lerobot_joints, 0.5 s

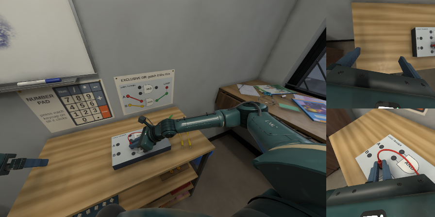R joints 71 46 -96 113 55 -26 19, 463 -26 850, 38 70 -60, 88 -48 0, 11. L joints 111 81 -108 129 -103 65 -144, 430 296 960, 48 -13 -87, -27 -96 0, 110. Torso joints 345. Base. Camera 109 -34 1290, 75 -32 -58, -39 -92 0
{"right_j1.pos": 71.1, "right_j2.pos": 46.3, "right_j3.pos": -95.6, "right_j4.pos": 113.1, "right_j5.pos": 55.2, "right_j6.pos": -25.8, "right_j7.pos": 18.5, "right_grip.pos": 10, "left_j1.pos": 110.7, "left_j2.pos": 80.9, "left_j3.pos": -107.8, "left_j4.pos": 129.3, "left_j5.pos": -103.0, "left_j6.pos": 65.4, "left_j7.pos": -143.9, "left_grip.pos": 100, "t1.pos": 345.3, "forward.pos": 0.0, "left.pos": 0.0, "turn_left.pos": 0.0}

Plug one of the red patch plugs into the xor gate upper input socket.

{"right_j1.pos": 73.3, "right_j2.pos": 45.8, "right_j3.pos": -97.3, "right_j4.pos": 113.4, "right_j5.pos": 56.7, "right_j6.pos": -27.4, "right_j7.pos": 19.3, "right_grip.pos": 0, "left_j1.pos": 110.8, "left_j2.pos": 80.9, "left_j3.pos": -107.7, "left_j4.pos": 129.3, "left_j5.pos": -102.8, "left_j6.pos": 65.5, "left_j7.pos": -143.9, "left_grip.pos": 100, "t1.pos": 345.1, "forward.pos": -0.1, "left.pos": 0.0, "turn_left.pos": 0.0}
